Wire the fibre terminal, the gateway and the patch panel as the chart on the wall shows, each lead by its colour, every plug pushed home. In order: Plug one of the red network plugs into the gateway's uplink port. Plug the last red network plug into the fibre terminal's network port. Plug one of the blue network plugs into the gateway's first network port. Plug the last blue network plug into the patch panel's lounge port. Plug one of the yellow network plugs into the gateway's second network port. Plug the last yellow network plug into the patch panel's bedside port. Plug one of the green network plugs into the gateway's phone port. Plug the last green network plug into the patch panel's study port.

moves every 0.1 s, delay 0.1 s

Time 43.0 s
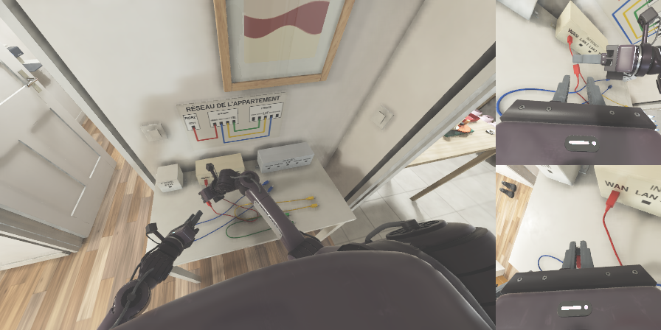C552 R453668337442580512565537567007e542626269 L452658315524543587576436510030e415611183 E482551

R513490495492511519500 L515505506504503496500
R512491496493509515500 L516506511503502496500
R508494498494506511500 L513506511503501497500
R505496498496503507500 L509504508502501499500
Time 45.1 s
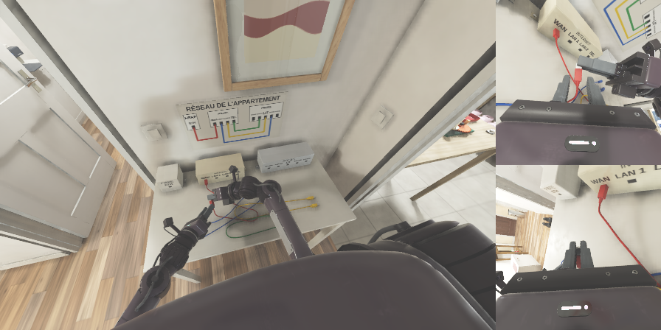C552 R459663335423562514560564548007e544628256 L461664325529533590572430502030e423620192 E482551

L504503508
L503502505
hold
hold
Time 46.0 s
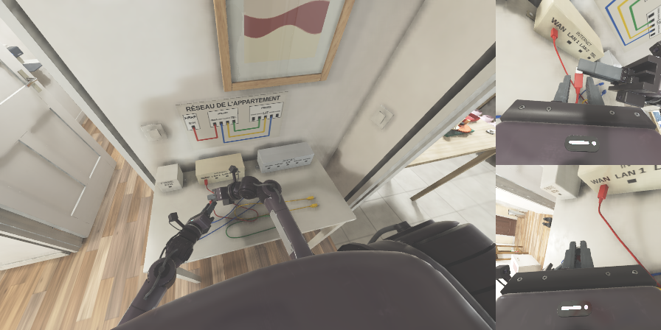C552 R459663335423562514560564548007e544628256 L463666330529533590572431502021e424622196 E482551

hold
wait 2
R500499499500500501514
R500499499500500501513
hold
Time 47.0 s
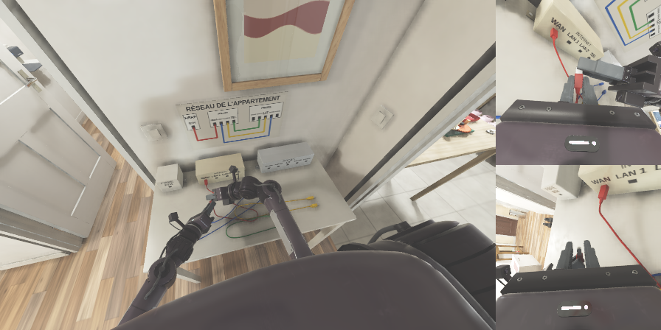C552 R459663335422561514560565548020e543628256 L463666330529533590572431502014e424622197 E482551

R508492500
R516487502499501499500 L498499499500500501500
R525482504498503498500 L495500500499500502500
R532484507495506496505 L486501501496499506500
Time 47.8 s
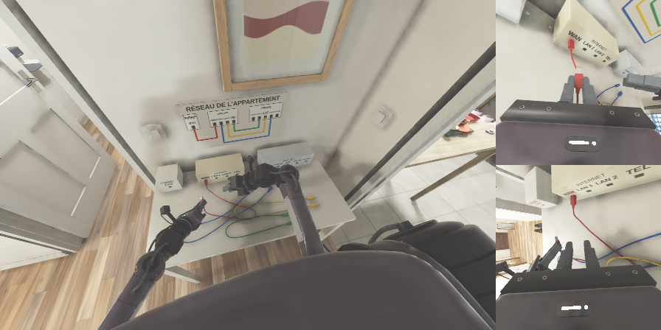C552 R480656342435574517575561526024e548628261 L450667332521548585582444511014e418620199 E482551

R541505519488519487500e529492535 L459502505487499516500
R540504518489519487503e535486538 L458501504487499516500
R540504518490520487500e545478543 L459501504487500515500
R541504518492521487500e547471544 L459501504487500515500
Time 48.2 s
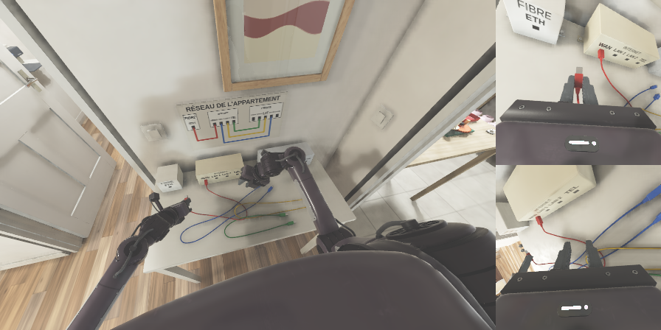C552 R497659350456588519589546492027e562624276 L432668334506567574593469521014e410618205 E482551

R541504518493521488500e541467542 L458501503487500515500
R541505518494522488503e532465538 L462503505488500514500
R540505517496522488500e522466532 L469507507490500511500
R538506516497521489500e514471525 L478512510493501507500
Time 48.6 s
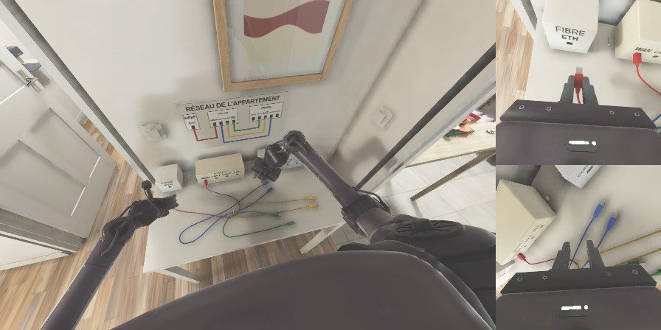C552 R515661359481596520588526459030e580610293 L414669336491580560597493524014e404615214 E482551

R535507515498519490500e507478520 L488517513496501504500
R528506512500516491500e502485515 L495516513
R520504508500511494500e499491510 L498512509
R511502503500506497500e498495505 L499506504
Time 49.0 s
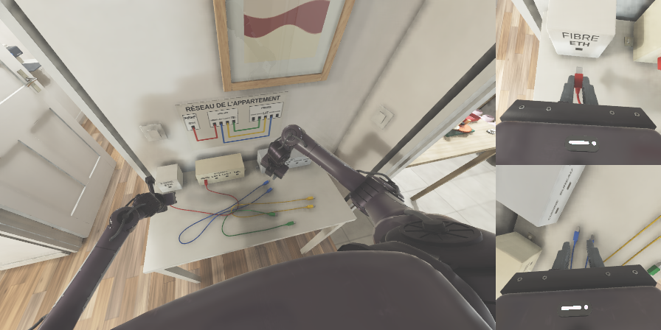C552 R529664365500598521576514437030e585600302 L409676341487582555597500523014e405615223 E482551

R504500500 L500502500
hold
L500499499
hold
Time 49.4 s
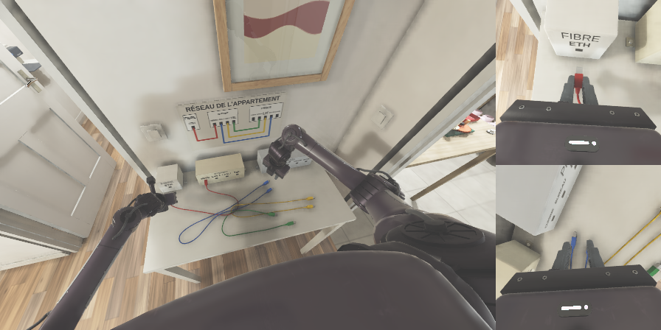C552 R531665366502598521574512434030e585599303 L409678342487582556597500523014e405616224 E482551

hold
hold
R498499498
hold
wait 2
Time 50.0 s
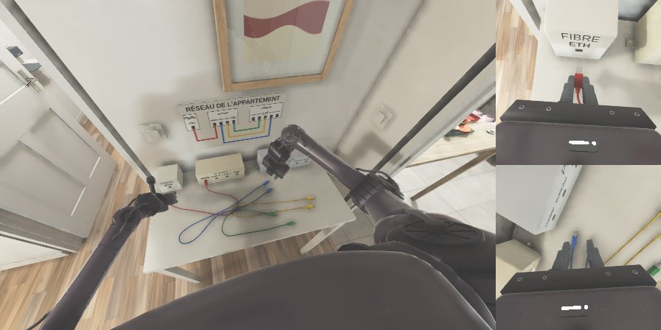C552 R530665366502598521574512434030e585599303 L409678342487582556597499523014e405616224 E482551

L498499503
L497499508
L496499512500499501500
L495499513
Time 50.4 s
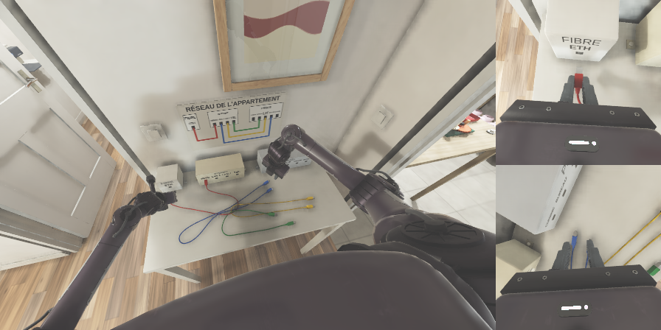C552 R530665366502598521574512434030e585599303 L408678344487582556597499523014e406616226 E482551

L495498511
L497498508
L498498507
L498499507
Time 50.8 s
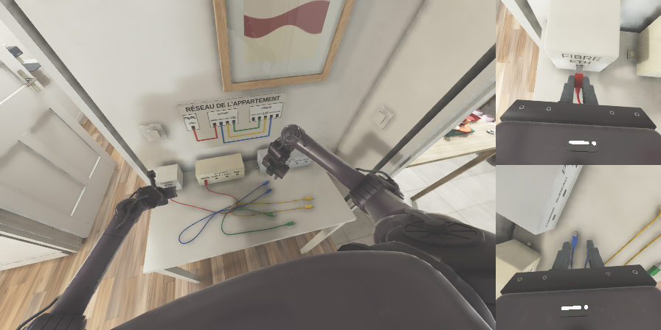C552 R530665366502598521574512434030e585599303 L406678349486582555597500524014e407615231 E482551

L498499507
L498499508501500500500
L498499507
L498499507
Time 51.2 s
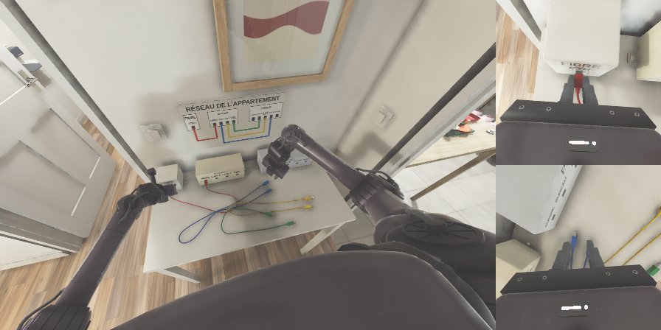C552 R530665366502598521574513434030e584599303 L406678352486582555597500524014e407615235 E482551

hold
L498499505
hold
hold
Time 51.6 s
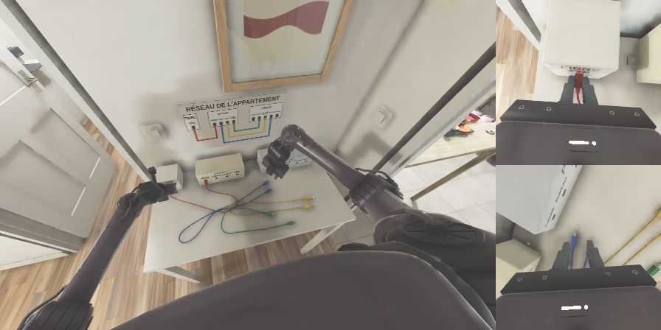C552 R530665366502598521574512434030e584599304 L405678354486582555597500524014e408615236 E482551

L500499500
L500499498
L501499497
hold
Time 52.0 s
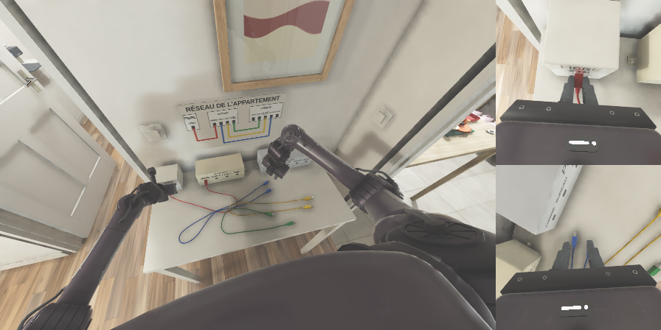C552 R530665366502598521574512434030e584599303 L406678353486582556597500524014e408615234 E482551

hold
L501499498500500500516
hold
hold
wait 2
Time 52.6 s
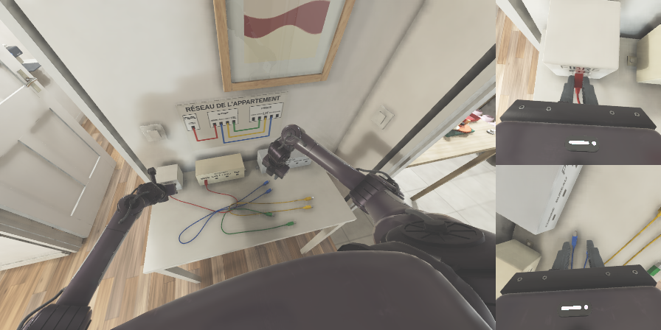C552 R530665366502598521574512434030e585599303 L406678353486582556597500524014e408615234 E482551

hold
hold
hold
L499499498
L500495496
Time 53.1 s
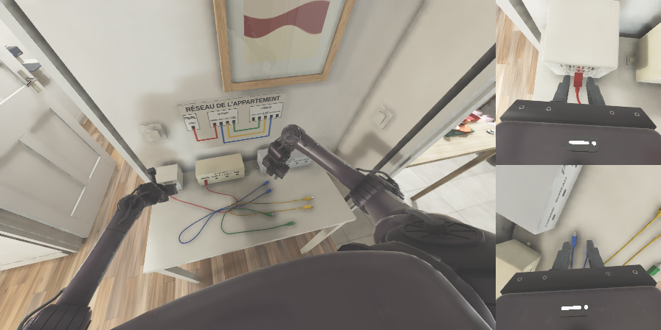C552 R530665366502598521574512434030e585599303 L406678353486582556597500524030e408615234 E482551

L501490492
R500498498501499499500 L503482486
R500497496501497499500 L504476479500499500500
R501495491503491499500 L503475471499496499500
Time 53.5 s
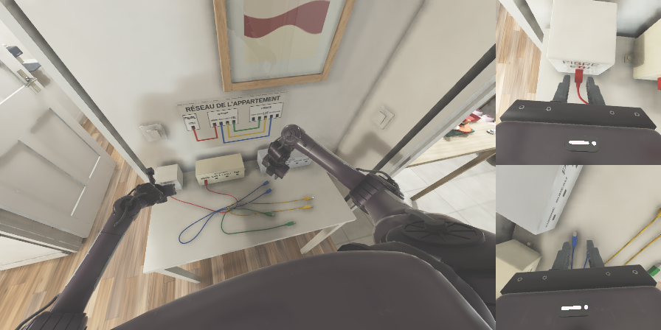C552 R530665366503598522575512435030e585599303 L406673349486582556597500524030e407615230 E482551

R501491486506485498500 L502478464498494499500
R502488481508480496500 L500481458497492499500e500503473
R502487479509477494500 L499483455497490499500
R502486478510475493500 L499484454497489499500
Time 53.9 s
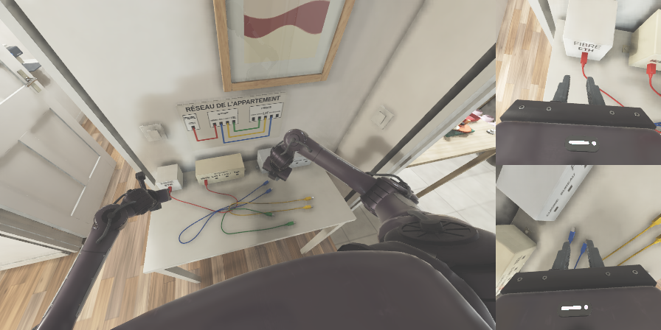C552 R530662360501596530587514453030e592598299 L407663335483583552595500532030e406616218 E482551

R502486479510475493500 L499484454497489499500
R502487479510477492500 L499485455497489499500
R502488480510479492500 L499486458498490499500
R501490485507484494500 L499490468498492499500
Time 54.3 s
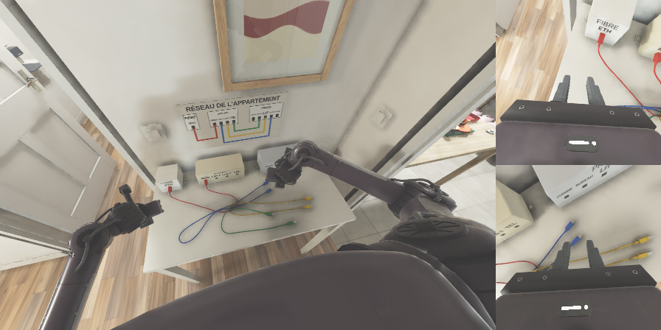C552 R531656352498590544599507490030e603592293 L407656315476586546588500547030e413619205 E482551

R501493490504490496500 L500494479498495500500
R500497496502495498500 L500498491
hold
L499500499
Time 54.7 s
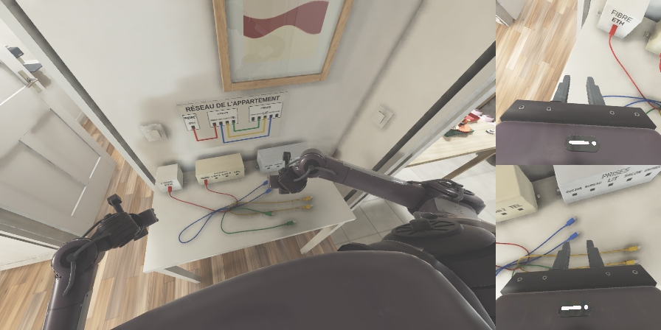C552 R531653348495587550600501508030e608587291 L407653306473586542584500554030e420621200 E482551

hold
hold
hold
hold
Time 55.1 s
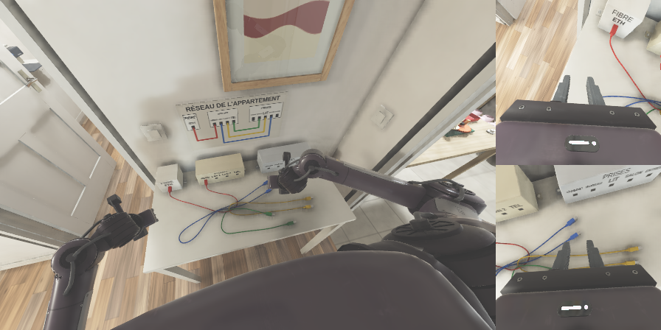C552 R532653347495587550600501508030e609587290 L407653306473587542584501554030e421622199 E482551

hold
R501499499
hold
hold
hold
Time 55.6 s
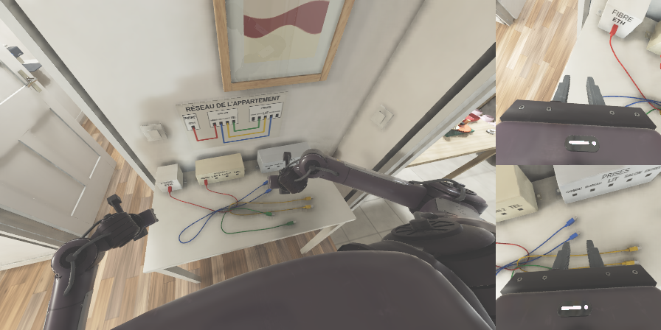C552 R532653347495587550600501508030e609587290 L407653306473587542584501554030e421622200 E482551

B500498495
B501493482
B501487465
B501482450
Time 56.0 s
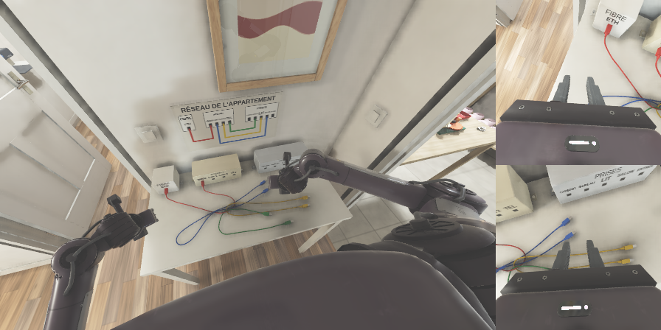C552 R532653348496587550600500508030e609587292 L407653306473587542584500554030e422622199 E482551

B501478441
B501476438
B501478442
R499499498501500500500 B501482452
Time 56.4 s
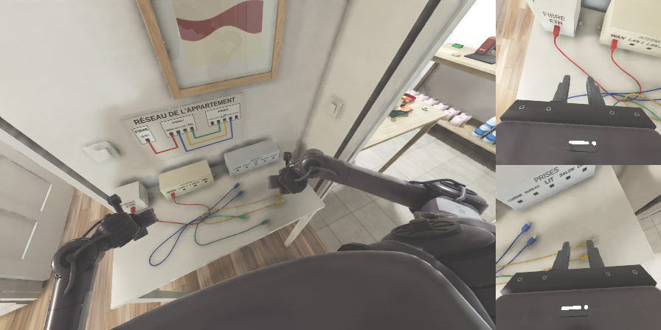C552 R532653347495587550600501508030e606587292 L407653305473587542584501554030e420622197 E482551

B500488468
B500495486
hold
hold
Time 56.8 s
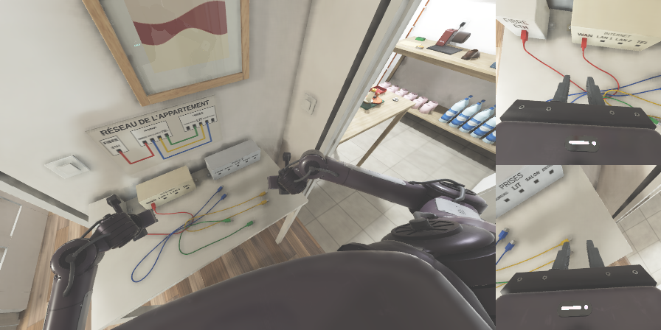C552 R531653347495586550600501508030e607587290 L406653305473587542584501554030e420622199 E482551

hold
hold
hold
hold
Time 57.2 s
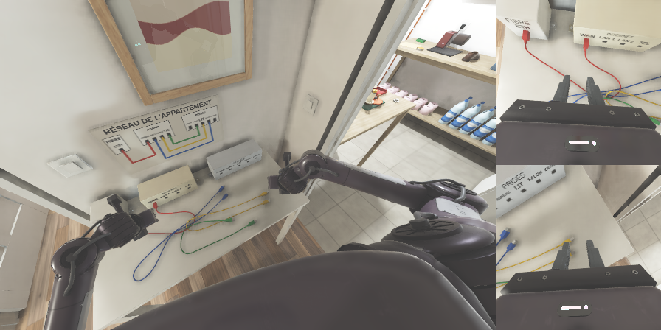C552 R532653347496586550600501508030e609587290 L407653306473587542584500554030e421622200 E482551

hold
hold
E501500
E516501
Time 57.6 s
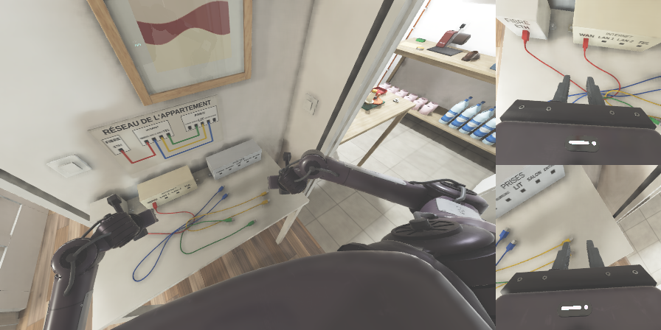C552 R532653347496586550600501508030e609587290 L407653306473587542584500554030e421622200 E482551

E543502
E571503
E583503
E572503
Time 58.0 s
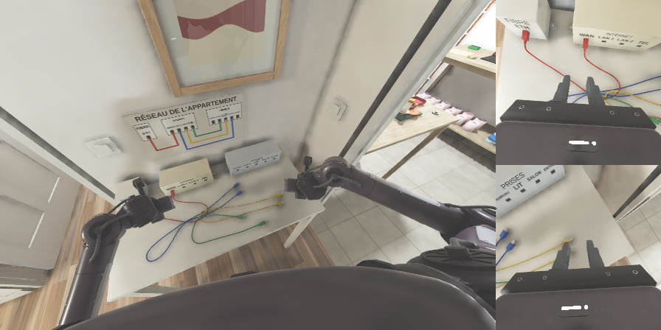C552 R554653339505586550599501488030e618587268 L423653323482587546593501536030e416621216 E493551

E545502
hold
hold
hold
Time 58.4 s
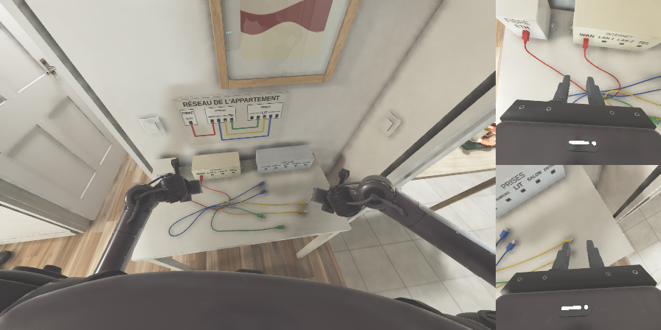C553 R574653327515586548595501469030e623586244 L443653336491587549599500517030e415621233 E505552

hold
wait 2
R493501504499502502500
R485504511498505505503
R473508521496510508500
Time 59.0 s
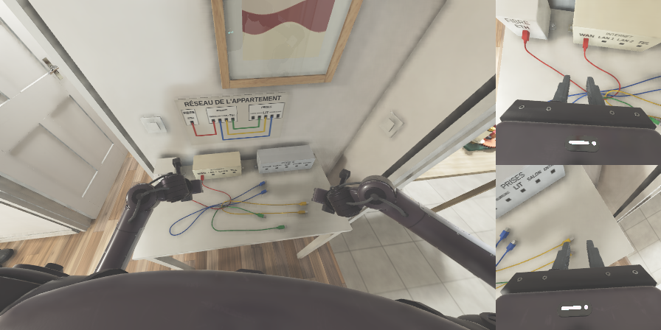C553 R574653327515587547594501467030e622588245 L443653337491587549599501516030e415621234 E505552

R463511528494513511497
R456512532492515512500
R454513533491516512500e455512553
R455514532492516511500e458501550
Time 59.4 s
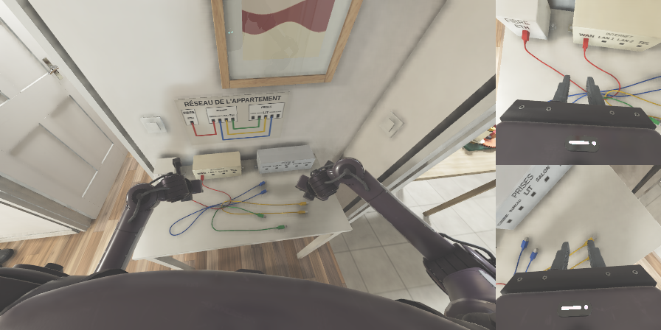C553 R559658339509592537586512450033e606602261 L443653337491587549599501516030e415621233 E505552

R458514531492516510500
R460515528492515510500
R463516527492514509500
R466517526493514508500
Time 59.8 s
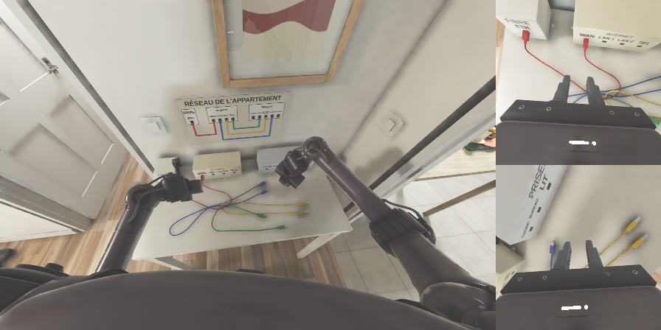C553 R540665352501597523569516429027e587602279 L443653336491587549599500516030e416621233 E505552

R469516523494513506500
R477512517495509505500
R486507511497506503500
R495503505
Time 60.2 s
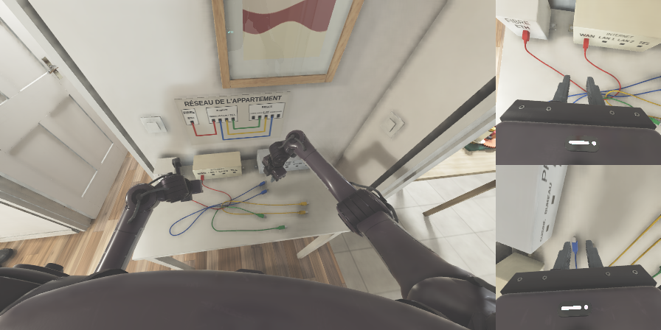C553 R526672362495599512553513416027e570598289 L443653336491587549599500516030e416621233 E505552

hold
hold
hold
hold
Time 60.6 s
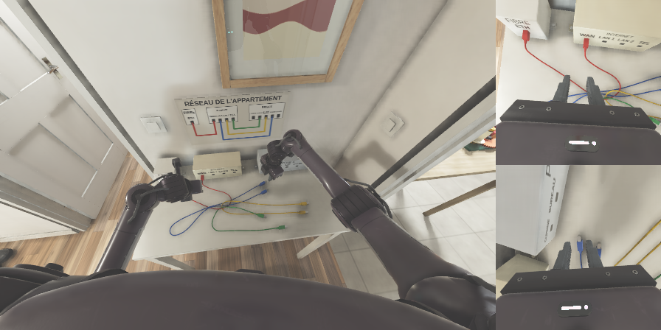C553 R525672364495599512551513415027e567597291 L443653336491587549599500516030e416621233 E505552

hold
hold
R502499499
hold
R501499498500500501500
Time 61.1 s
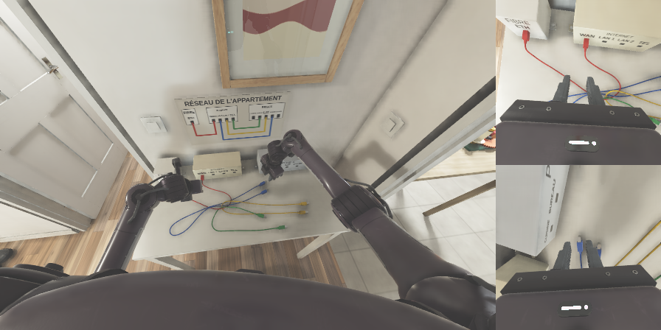C553 R525673364495599512551513415027e567597291 L443653336492587549599500516030e416621233 E505552

R501499498
hold
R500502499
R500507499
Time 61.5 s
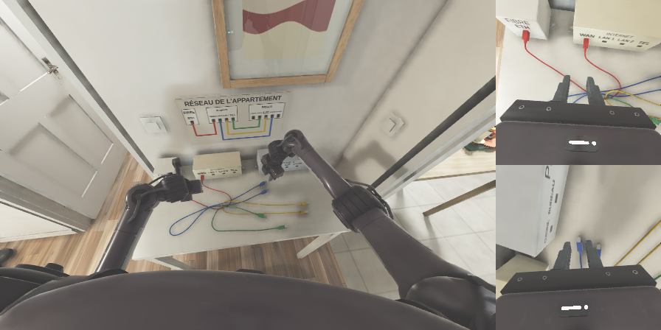C553 R525673364494599512551513415027e567597290 L443653336492587549599500516030e416621233 E505552

R500512500
R500518500
R499519500
R499517500500499500500
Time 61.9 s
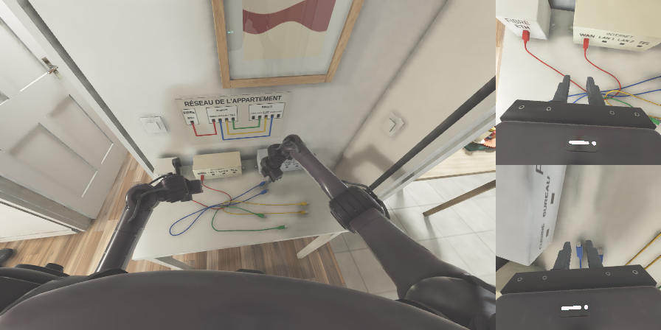C553 R525679365494599511551513415027e566598290 L443653336492587549599500516030e416621233 E505552

R500512501
R500508500
R500504499
hold
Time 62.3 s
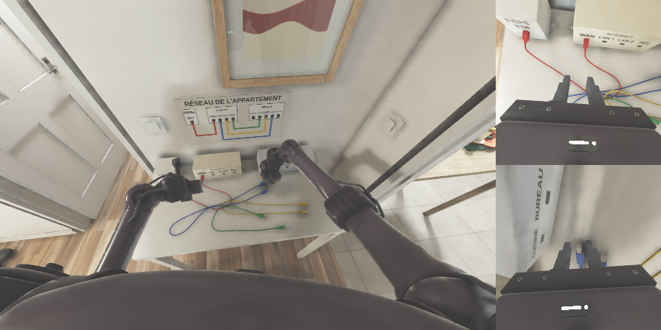C553 R524685365494599511552513415027e563598291 L443653336492587549599500516030e416621233 E505552

hold
R501499499500500500473
hold
hold
hold
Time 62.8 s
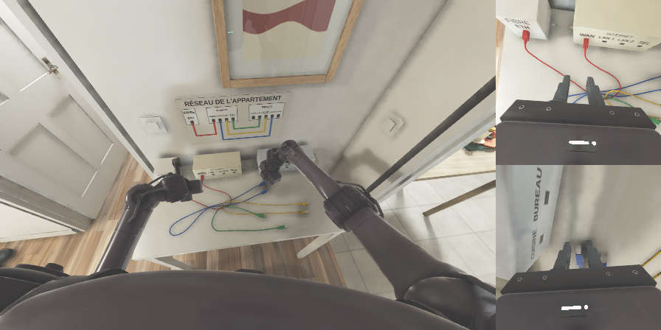C553 R524685365494599511552512415027e562598291 L443653336492587549599500516030e416621233 E505552

R501499498
hold
hold
hold
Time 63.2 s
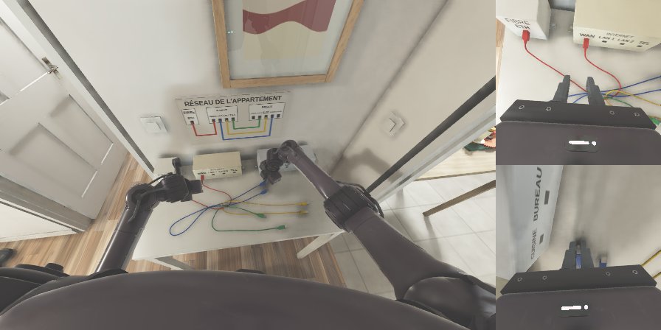C553 R524685365494599511552512415007e562598291 L443653336492587549599500516030e416621233 E505552

hold
hold
R501494499 L503499498500501499500
R500488498 L506500496500501498500
R499480496501499502500 L512501493501502496500
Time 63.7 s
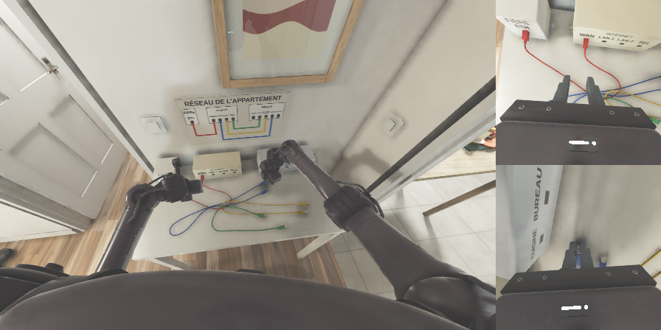C553 R524684365494599511552512415007e563598291 L444653336492587549599500516030e417622232 E505552

R496476492501496504500 L517501490501504493500
R491478484503491507500 L521500486501505490500
R485483476505486511500e526512483 L526500483502506488500e503498484
R481487469506481515500 L528500482503507487500
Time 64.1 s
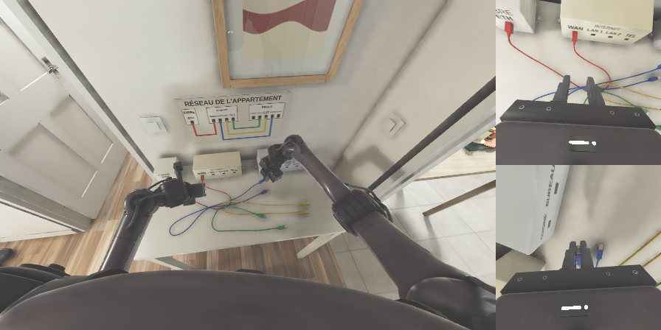C553 R522675362488598513556518419007e569600287 L450653332504586550599489511030e419622227 E505552

R477489466508479517500 L529500481503507487500
R476490465511479517500 L529500480503507487500
R476490465513480517500 L530500480503508486500
R477490465514480516500 L530500480503508486500
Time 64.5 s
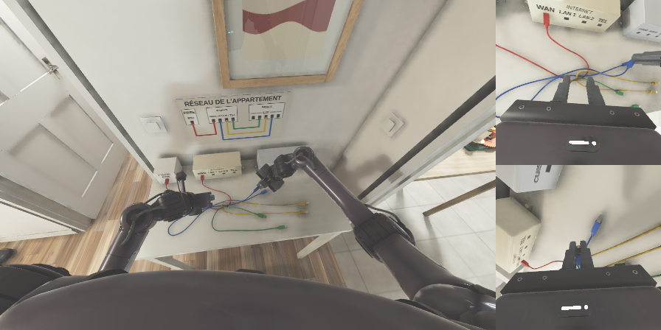C553 R513670349461590518570542442007e583608275 L463653325526581552595470500030e417618218 E505552

R477490467514482516500 L529499481504507486500
R479490470514484515500 L530501483504506486500
R483490473514487513500 L530504486504506487500
R486492478512490510500 L531507490503505489500
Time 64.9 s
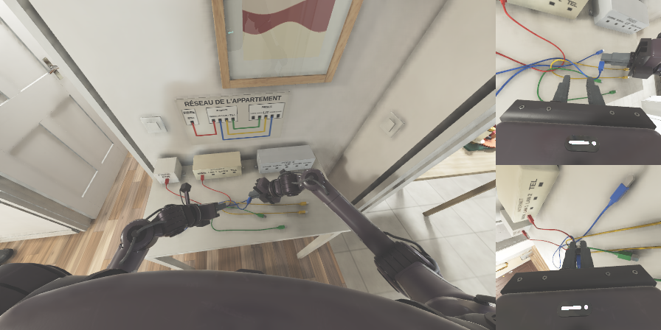C553 R503666335436574521569567474007e592613260 L476654317548571552586451488030e419615208 E505552

R489494483509493507500 L529508493503505491500
R493496488506495505500 L523506496503504493500
R495498493504497503500 L514504498502502495500
R498499496 L506502498
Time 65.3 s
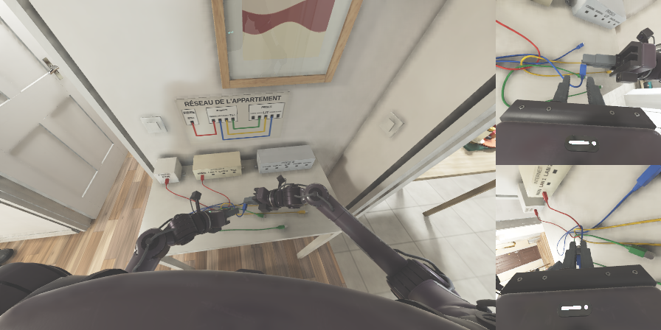C553 R498663327425563523563578492007e595614252 L488657315561560552577440479030e423616206 E505552

R499499498500499501500
hold
R500499499500500500500
hold
